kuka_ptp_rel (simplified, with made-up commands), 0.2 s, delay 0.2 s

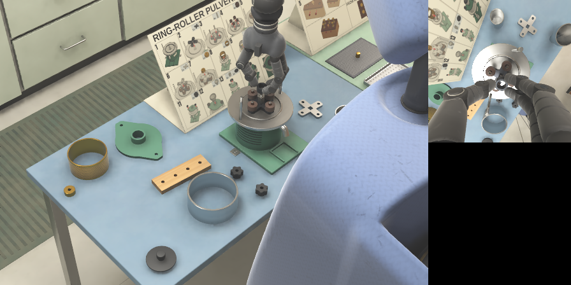R joints 101 48 -117 107 -70 1 -62, 721 -319 203, 0 0 -100, -87 -50 0, 17, tips 0 -19 177, 15 19 178, -15 21 178. Torso joints 825. Base. Camera -312 582 1360, 57 -41 -71, -58 -82 1

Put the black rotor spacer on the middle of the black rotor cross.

PTP_REL {A1 -0.35, A2 -0.03, A3 0.02, A4 -0.51, A5 0.18, A6 0.49, A7 -0.46}
GRIP(2.0)
